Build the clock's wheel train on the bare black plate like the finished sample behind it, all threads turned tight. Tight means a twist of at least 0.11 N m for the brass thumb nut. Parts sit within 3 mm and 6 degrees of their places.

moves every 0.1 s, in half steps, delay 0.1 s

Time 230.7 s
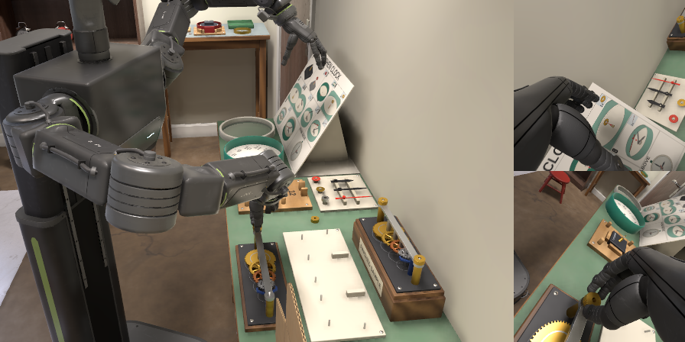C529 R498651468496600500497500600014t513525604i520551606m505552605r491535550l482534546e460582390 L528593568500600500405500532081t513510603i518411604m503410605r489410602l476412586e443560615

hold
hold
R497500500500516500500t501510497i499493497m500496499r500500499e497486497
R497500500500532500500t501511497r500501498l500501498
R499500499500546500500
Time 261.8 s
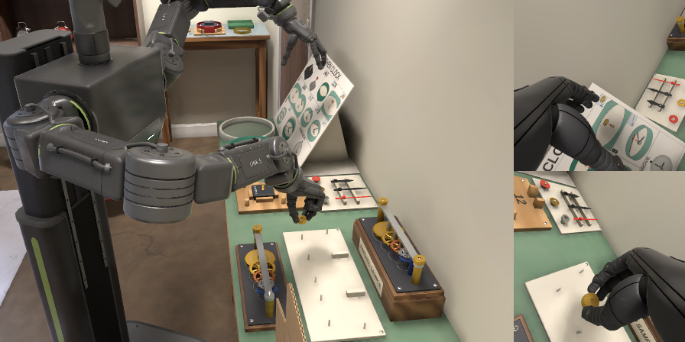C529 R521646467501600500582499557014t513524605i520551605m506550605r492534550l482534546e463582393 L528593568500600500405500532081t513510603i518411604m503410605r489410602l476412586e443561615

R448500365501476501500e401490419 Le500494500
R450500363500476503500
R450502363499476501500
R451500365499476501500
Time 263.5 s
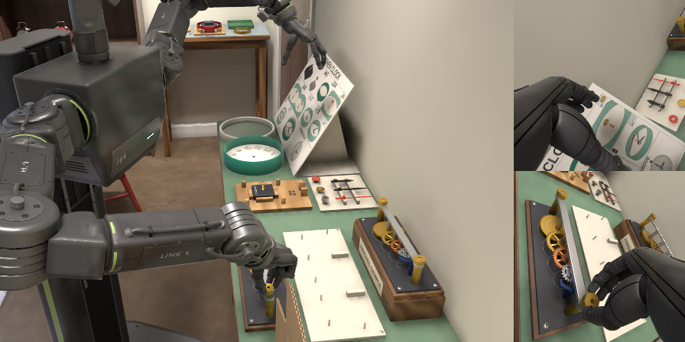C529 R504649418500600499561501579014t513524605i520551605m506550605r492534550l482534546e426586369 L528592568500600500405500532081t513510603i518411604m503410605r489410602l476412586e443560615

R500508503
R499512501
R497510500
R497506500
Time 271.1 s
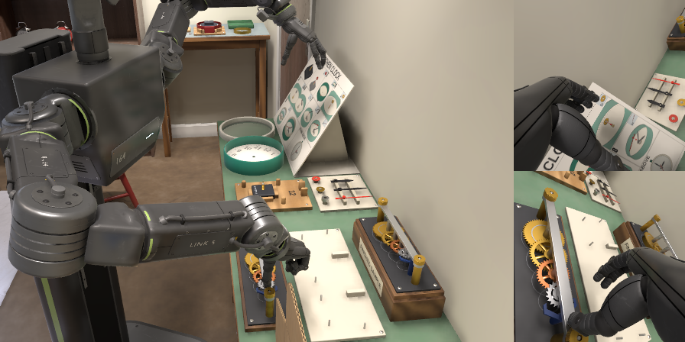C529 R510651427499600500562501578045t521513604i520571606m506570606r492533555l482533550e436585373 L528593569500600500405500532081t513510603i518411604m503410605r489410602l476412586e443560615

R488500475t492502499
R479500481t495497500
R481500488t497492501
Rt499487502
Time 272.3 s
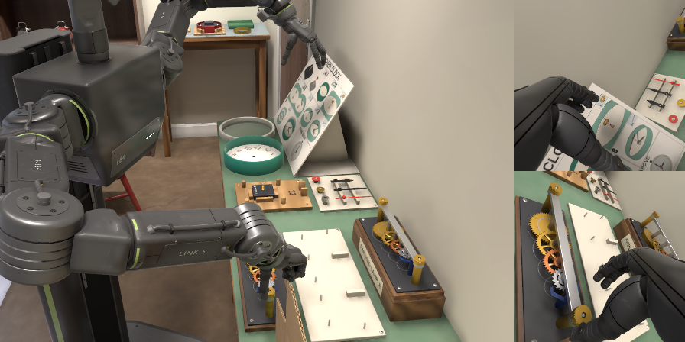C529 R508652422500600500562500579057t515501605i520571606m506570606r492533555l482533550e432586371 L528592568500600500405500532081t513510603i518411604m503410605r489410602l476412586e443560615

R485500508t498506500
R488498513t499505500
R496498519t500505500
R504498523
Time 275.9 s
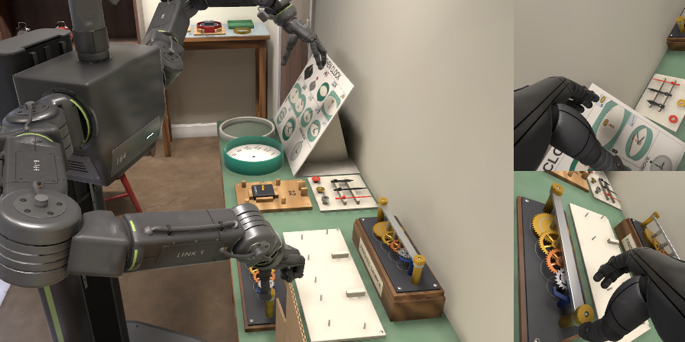C529 R507652422500600500562500579051t508508604i520571606m506570606r492533555l482533550e431586371 L528592568500600500405500532081t513510603i518411604m503410605r489410602l476412586e443560615

R494498516t507508500
R496498519
R501498520t507511500
R506498520t505512500
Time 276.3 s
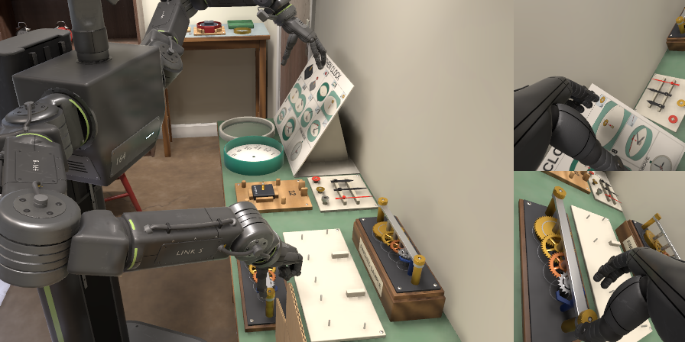C529 R506652424500600500562500579054t513505604i520571606m506570606r492533555l482533550e432586371 L528592568500600500405500532081t513510603i518411604m503410605r489410602l476412586e443560615

R509498517t502513500
R510498515t499513500
R512498511t496510500
R510500507t495503500
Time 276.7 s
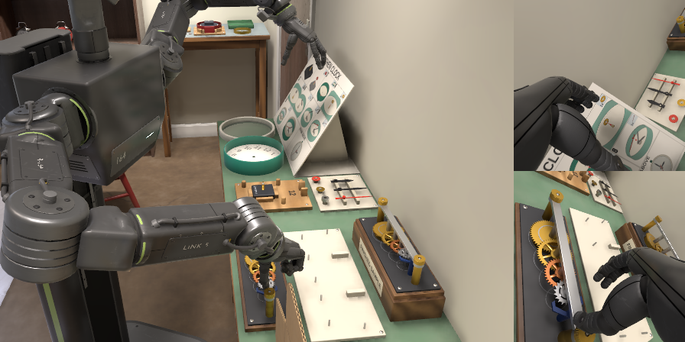C529 R508652427500600500562500579043t518515605i520571606m506570606r492533555l482533550e434586372 L528593568500600500405500532081t513510603i518411604m503410605r489410602l476412586e443560615

R509500503t496495500
R508498500t497492500
R507498498t499492500
R507498495t499493500
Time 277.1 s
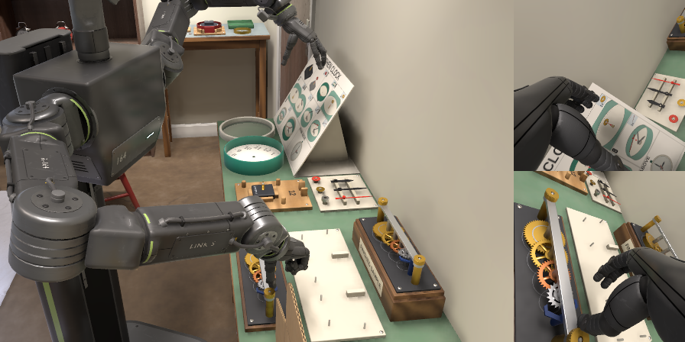C529 R510652427500600500562500579045t514513604i520571606m506570606r492533555l482533550e436586372 L528593568500600500405500532081t513510603i518411604m503410605r489410602l476412586e443560615

R505500491t498493500
R504500487
R501500484t496493500e499496499
R497500483t494492500
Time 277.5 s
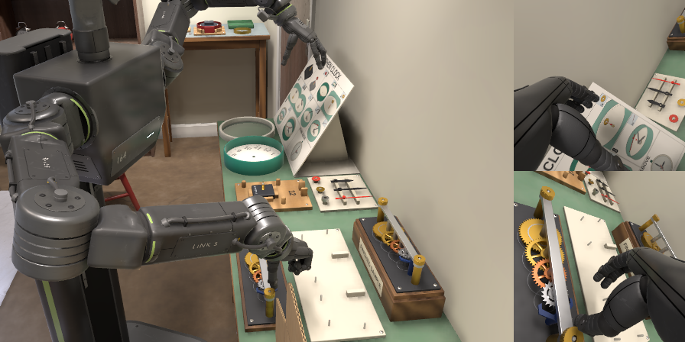C529 R511652427500600500562500579046t517513605i520571606m506570606r492533555l482533550e436586373 L528593569500600500405500532081t513510603i518411604m503410605r489410602l476412586e443560615

R495502482t493490500
R491502481t492488499
R497500497500500500500t491485499
Rt490482499
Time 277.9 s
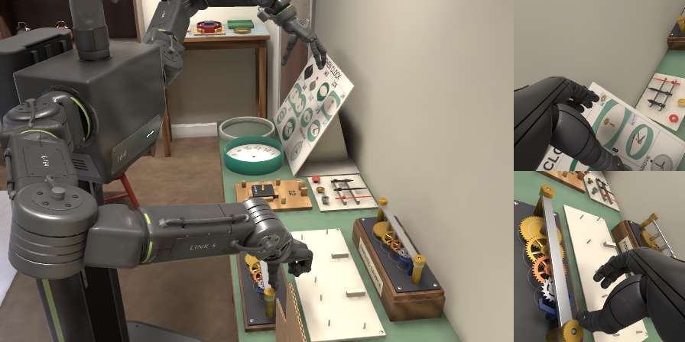C529 R511651425500600500562500578041t517518604i520571606m506570606r492533555l482533550e436586372 L528593569500600500405500532081t513510603i518411604m503410605r489410602l476412586e443559615

Rt490480499
Rt490480498
R497500494t489480498
Rt489480497
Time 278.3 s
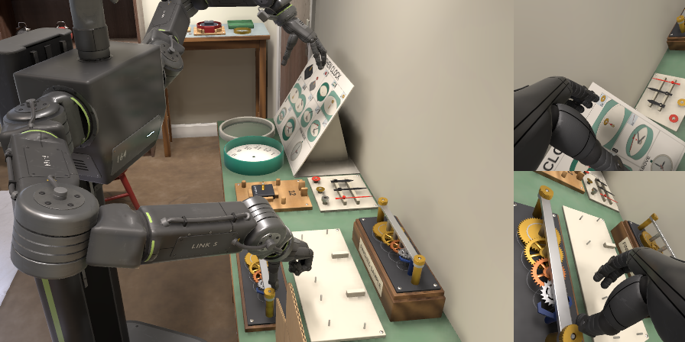C529 R511651426500600500562500578045t515513604i520571606m506570606r492533555l482533550e436586373 L528593569500600500405500532081t513510603i518411604m503410605r489410602l476412586e443559615

R497500492t492484498m500498500
R501494490t496494500i500497500
R505486491t498497500m500496499
R494482483t498503500i500496500m500494500
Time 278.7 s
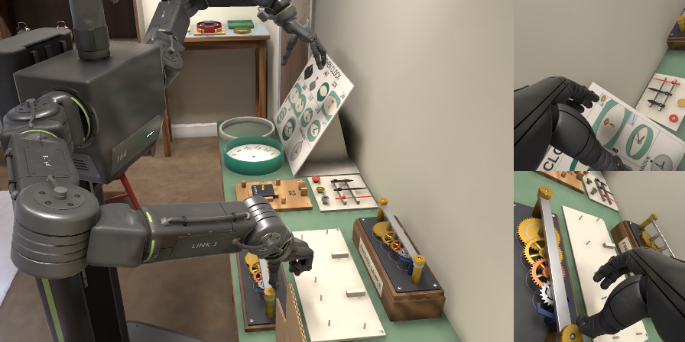C529 R511651426500600500562500578043t514513605i520570606m506569606r492533555l482533550e436586373 L528593569500600500405500532081t513510603i518411604m503410605r489410602l476412586e443559615

R473486473t499500500i500495500m500495500
R456494462t500503500i500495500m500495500
R449500458t500504500i500495500
R459510468i500496500
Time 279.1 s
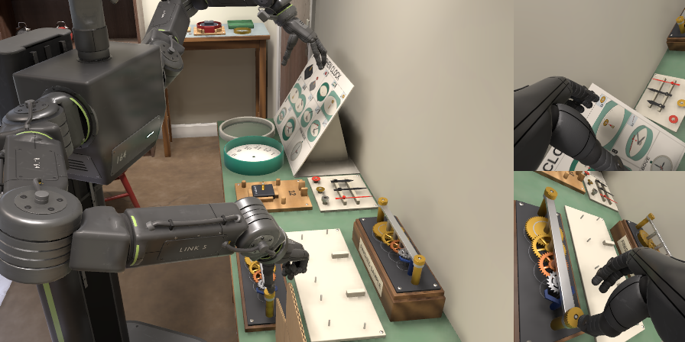C529 R507649421500600500562500578037t513514605i520564606m505562605r492533555l482533550e432585371 L528593568500600500405500532081t513510603i518411604m503410605r489410602l476412586e443559615

R477516481t500502500m500498500
R491516492t500506499i500495499m500496499r500501499l501500499
Rt500501500i500500499m499500500r500500501l501500500
Ri500501500m500501500r500500501
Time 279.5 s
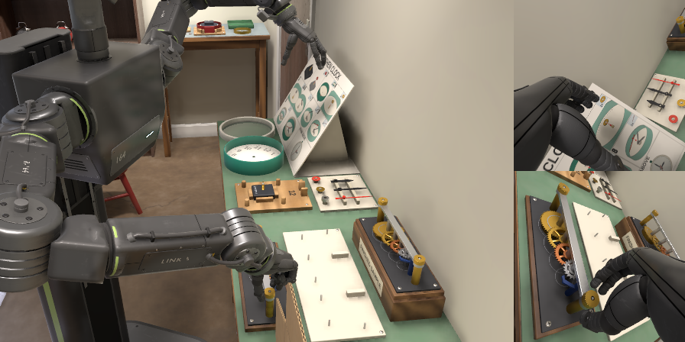C529 R504651418500600500562500578027t513519604i520559605m505559605r492534555l482533549e427587369 L528593568500600500405500532081t513510603i518411604m503410605r489410602l476412586e443559615

R497500500l500500501
hold
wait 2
R499500501t500502500i500498500m500499500
R499500504501502499500t500506500i500494500m500495500
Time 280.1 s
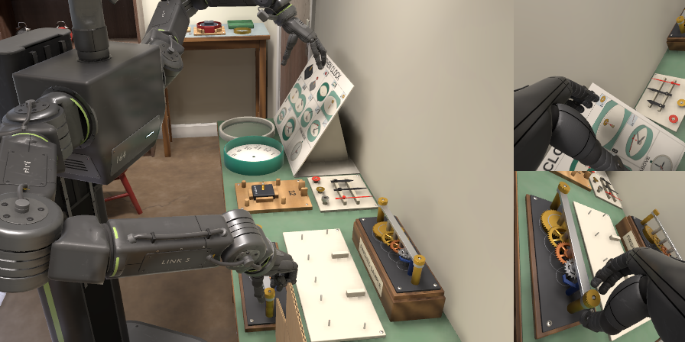C529 R504652418500600500562500578030t513518605i520561605m505560605r492534556l482533550e427587369 L528593568500600500405500532081t513510603i518411604m503410605r489410602l476412586e443559615

hold
R497500503500504500500t500505500i500494500m500495500
R497500500500504500500t500504500i500494500m500495500
R497500500500506500500t500504500i500494500m500495500
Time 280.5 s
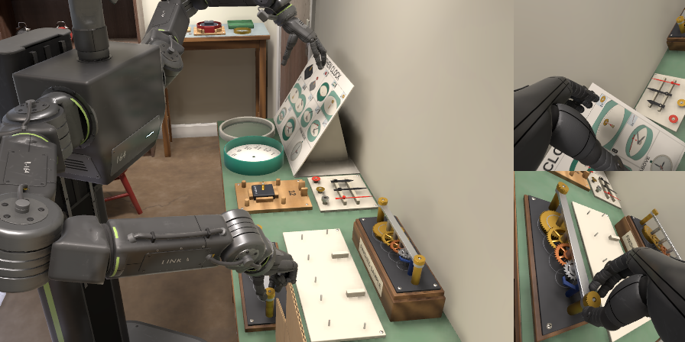C529 R504652418500600500563500578018t513524605i520554606m505555605r492534556l482533550e427587369 L528593568500600500405500532081t513510603i518411604m503410605r489410602l476412586e443559615

R496500499500516500500t500499500i500494500m500495500e497490497
R496500499500528500500t500502499i500497499m500499500
R494500497500536500500t501511497i499495498m500497498r500500499l500500499
R494500497500538500500t502519494i498492496m499493496r500500497l500500498
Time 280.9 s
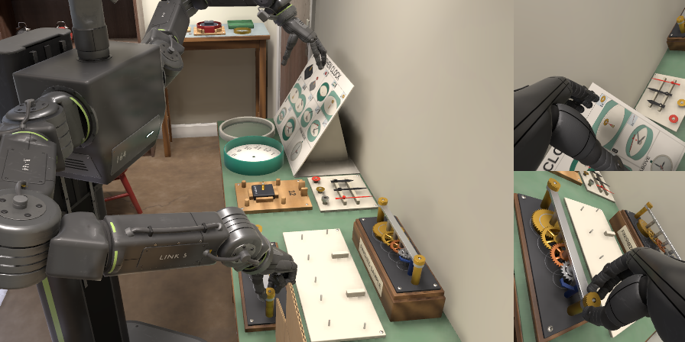C529 R504652419500600500571500571015t512524605i521551606m506552606r492534556l482533550e426586369 L528593568500600500405500532081t513510603i518411604m503410605r489410602l476412586e443559615

R496500499500540500500t503522492i498489496m499489495
R497500497500540500500r500500497l501500498
R499500499500540500500t505519493m500488495l501500498
R497500497500540500500r500500498
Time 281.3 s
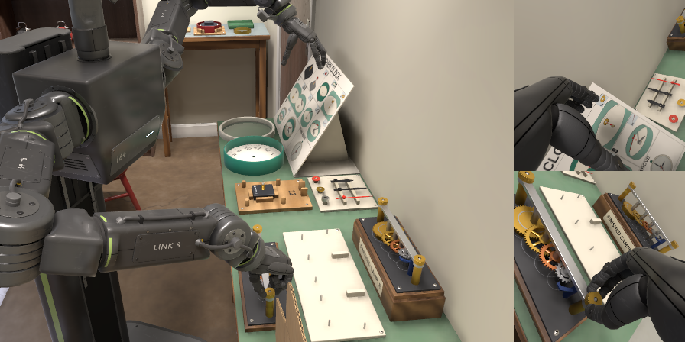C529 R503652419500600500585500553012t511528604i521550605m505553605r492534552l482533548e424584368 L528593568500600500405500532081t513510603i518411604m503410605r489410602l476412586e443559615

R497500497499540499500m499487494r500500498l500500498
R497500497499540499500e500502500
R498498496500542500500r500500498l500500498
R498498496501542499500
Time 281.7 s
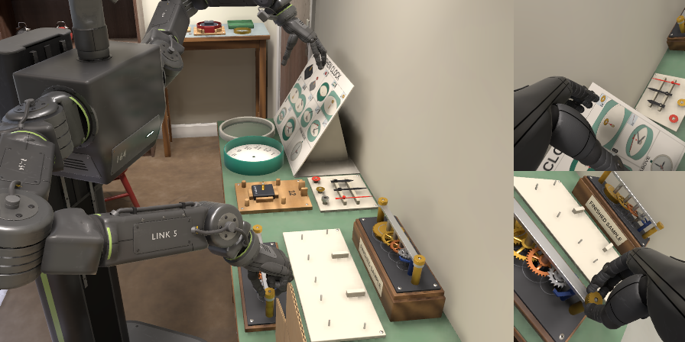C529 R503652419500600500595500532011t512528604i521549605m505553605r492533550l482533546e424585368 L528593569500600500405500532081t513510603i518411604m503410605r489410602l476412586e443559615

R498498496501542499500
R497498497500540500500r500501498l500501499
R497498497500540500500
R497498497500540500500
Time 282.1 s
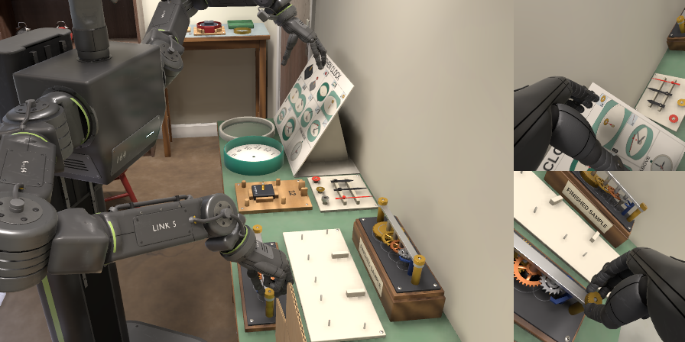C529 R503652419500600500600500509011t512528604i521549605m505553605r492534548l482534544e425587368 L528593569500600500405500532081t513510603i518411604m503410605r489410602l476412586e443559615

R497498497500540500500
R497498497500542500500
R497500497500542500500t506519493i497489496r499501499l500501499
R497498497500540500500e530500512
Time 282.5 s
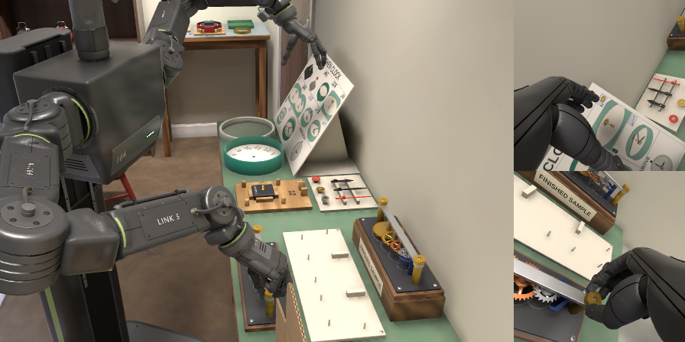C529 R503652419500600501599500486011t511528604i521550605m505552605r492534548l482534544e427588369 L528593568500600500405500532081t513510603i518411604m503410605r489410602l476412586e443559615

R497498497500540500500
R497498497499540501500
R496498499499540501500e534494513
R497500500500538500500e537488516
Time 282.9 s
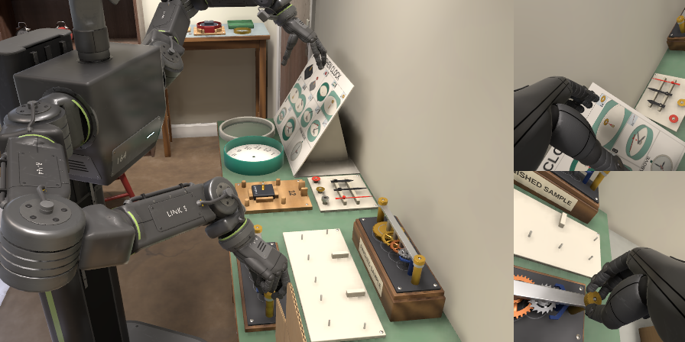C529 R503652419500600500593500463011t511528604i521550605m505552605r491535547l482535543e432589371 L528593569500600500405500532081t513510603i518411604m503410605r489410602l476412586e443560615

R496500499500532500500
R496500499500524500500t509519492i496489495r500501500e526484510
R496498499500518500500
R496498499500514500500
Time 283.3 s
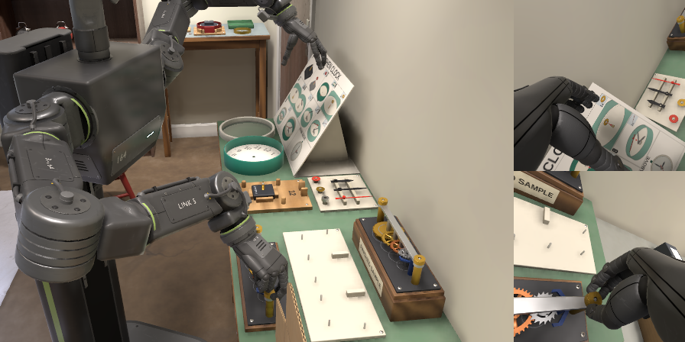C529 R503652419500600500585500448011t510528604i521550605m505552605r491536547l482535543e437587373 L528593568500600500405500532081t513510603i518411604m503410605r489410602l476412586e443560615

R496498499500514500500e516488509
R496498499500514500500
R496498499499514501500e517484508
R496500499499514501500
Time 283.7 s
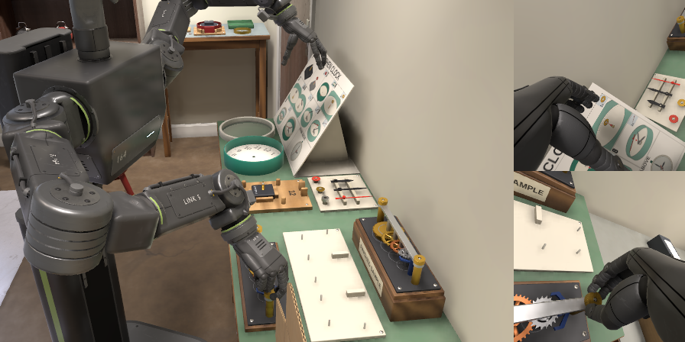C529 R504652419501600500581500441011t511528604i520550605m505552605r491536547l482535543e440585374 L528593568500600500405500532081t513510603i518411604m503410605r489410602l476412586e443559615

R496500499500514500500e517484511
R496500499500514500500e519480512
R496498499501514501500e517470511
R496498499501514501500e520472516
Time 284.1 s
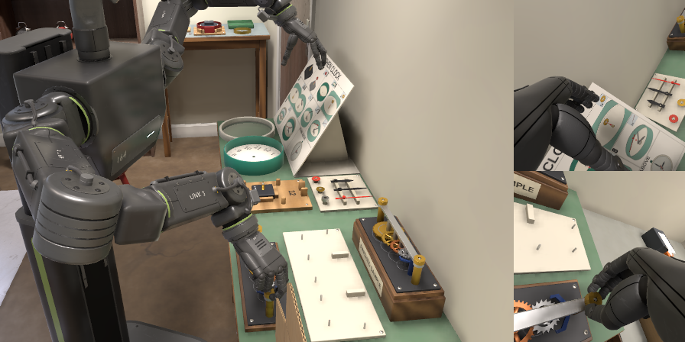C529 R504652419501600500576499435011t511528604i520550605m505553605r491536547l482535543e443583376 L528593568500600500405500532081t513510603i518411604m503410605r489410602l476412586e443559615

R496498499501514501500e520474516
R496500499500512500500e519474515
R494500497499512501500t509519493
R494500497499514501500e519476515
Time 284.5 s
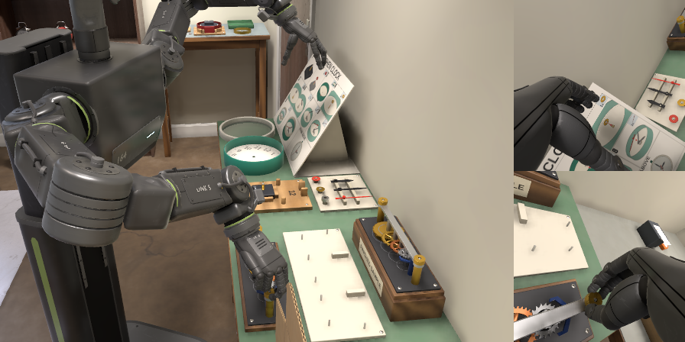C529 R504652419501600500571500429011t511527604i520550605m505553605r491536547l482535543e446578378 L528593568500600500405500532081t513510603i518411604m503410605r489410602l476412586e443560615

R494500497500514500500e519478518
R494498497500514500500t501517493i498490496m500487493
Rt498514495m500486493e510486510
Rt494509497
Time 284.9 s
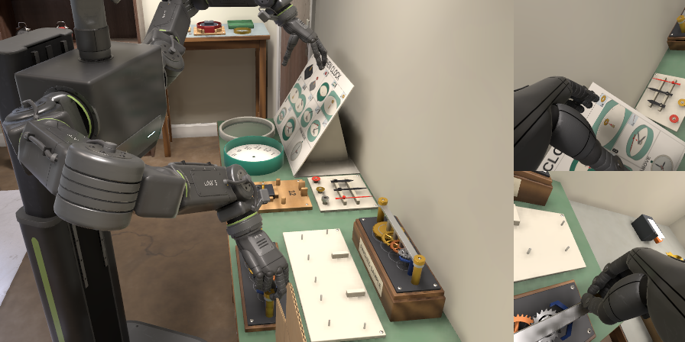C529 R504652419501600500565499424003t521534602i519547604m505552605r491536547l482535543e449575381 L529593569500600500405500532081t513510603i518411604m503410605r489410602l476412586e443559615

hold
Rt492510496
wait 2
R489498498t496505498i499496499m499493497e503492506
Rt501500500i500501500m500499500e503486506
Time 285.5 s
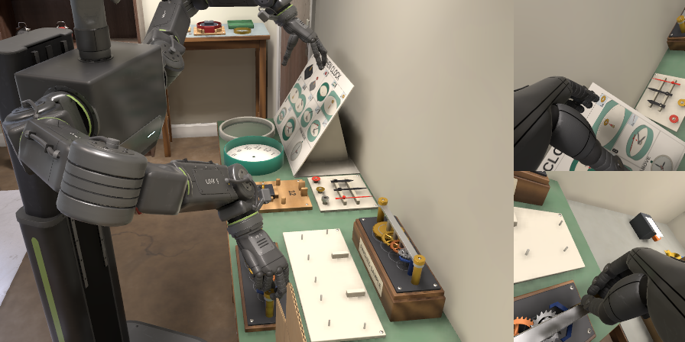C529 R504652419501600500564499423004t520533603i519547604m506552605r491536547l482535543e450574381 L529593569500600500405500532081t513510603i518411604m503410605r489410602l476412586e442559615

R489496498t500499500m500501500
R491496497501498501500t499498500i500501499m500501499e502482504
R494494495501484501500t499497500i499500499m500501499e490482496
R497492494501470501500t499497500i499500499m500501499e478482488
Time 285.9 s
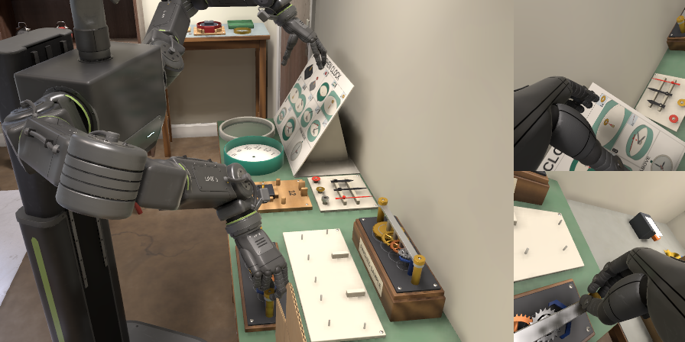C529 R504652419501600500564499423009t522532603i520551605m505555605r491536547l482535543e450572382 L528593569500600500405500532081t513510603i518411604m503410605r489410602l476412586e443559615

R497494494500458500500t495489501i500507500m500507500r500500502l500499502e467496477
R497496497500452500500t492487501i500510500m500506500r500499503l501498503
R499498499500450500500m500503501r500498506l501498504e459514473
R499500501500450500500t496496501i500503501l500499502e455526469
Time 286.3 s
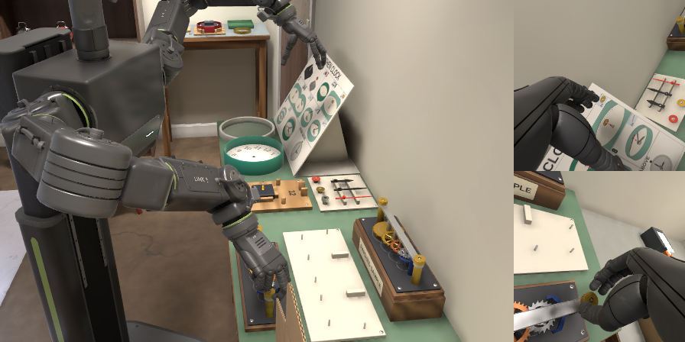C529 R503651418500600500578500438024t517522604i520558605m505560605r491535549l482534545e445570379 L528592568500600500405500532081t513510603i518411604m503410605r489410602l476412586e443559615

R499500501500450500500r500500503l500500502e451538465
R497498500500452500500r500500502e448544465
R497498497500452500500t499500500r500500502
R497500497500452500500t499500500l500500501
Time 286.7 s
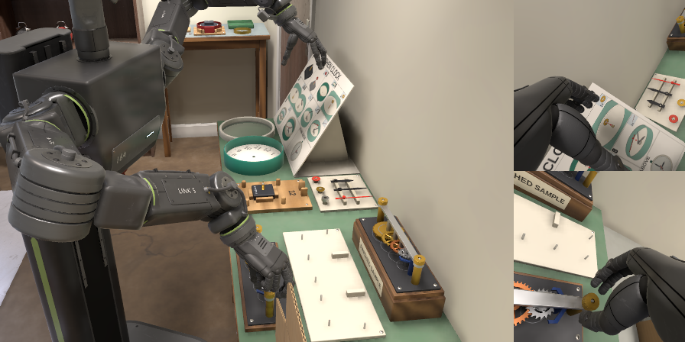C529 R504651419500600500593500463030t514518604i520561606m505560606r491534554l482533548e438575374 L528593568500600500405500532081t513510603i518411604m503410605r489410602l476412586e443559615

R499500499501452499500l500500501
R497500500501452499500r500500501l500500501e463512484
R497498500501452499500l501500501
R499498499500452500500
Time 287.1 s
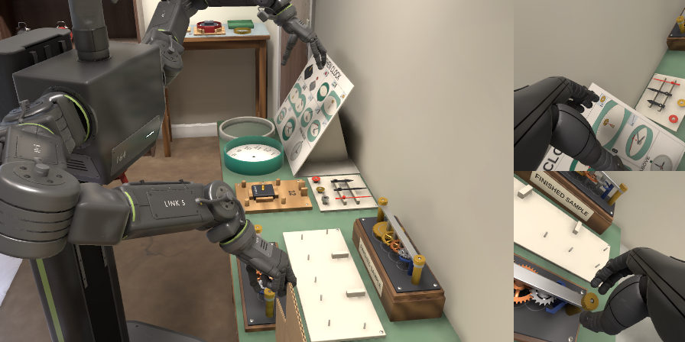C529 R504651419500600500600500490030t513518604i520561606m505560606r492534555l482533549e431577371 L528593568500600500405500532081t513510603i518411604m503410605r489410602l476412586e443560615

R499498499500452500500e480506492
R499498499500450500500l500500501
R499498499500450500500e484506494
R499500499500454497500
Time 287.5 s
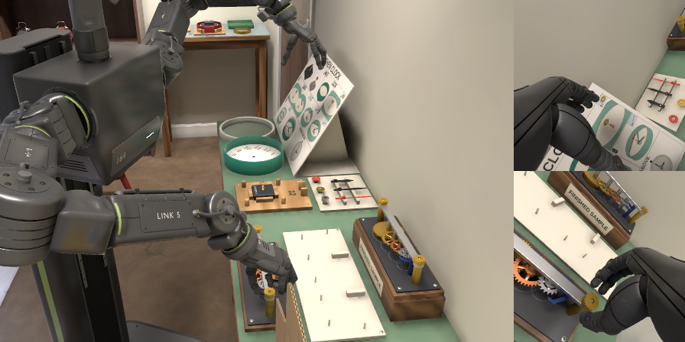C529 R504651419500600500598500519030t513518604i520561606m505560606r492534556l482533549e427578369 L528592568500600500405500532081t513510603i518411604m503410605r489410602l476412586e443560615

R499504499500468497500e494510497
R497508500
R497508500500494500500
hold
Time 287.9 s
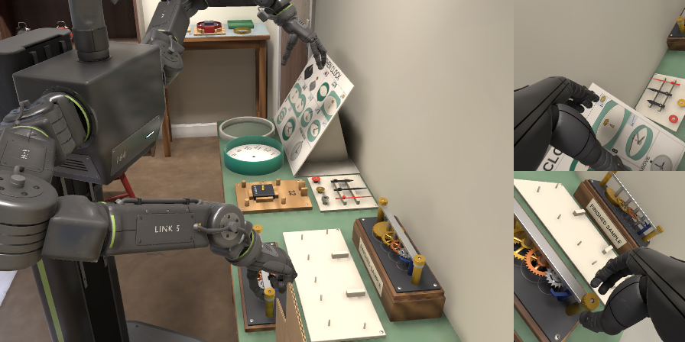C529 R504651418501600500592500538030t513518604i520561606m505560606r492534556l482533550e426579369 L528592568500600500405500532081t513510603i518411604m503410605r489410602l476412586e443559615

hold
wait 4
R496498499
hold
hold
